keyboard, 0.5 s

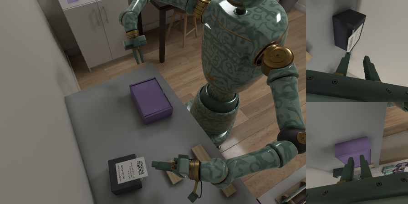R -88 667 728, 24 77 -59, 93 -1 38, 16. L -6 680 193, -94 27 20, -29 -95 -7, 33. Base. Camera 799, -3 82 57, 100 3 0

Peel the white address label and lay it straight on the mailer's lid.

L> a2 s3
